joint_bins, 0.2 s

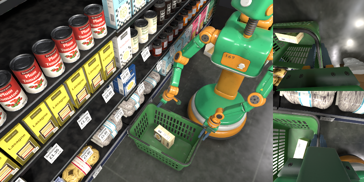R joints 7 34 -34 72 13 -71 115, 285 -338 248, 2 -38 -93, -100 -3 0, 10. L joints 40 2 -106 49 -146 35 -94, 341 3 222, 28 -17 -95, -3 98 -18, 18. Torso joints 394. Camera 1073 68 1501, -50 -38 -78, -55 83 -4

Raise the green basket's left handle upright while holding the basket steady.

117 141 131 167 129 110 137 23 128 128 128 127 128 128 128 44 128
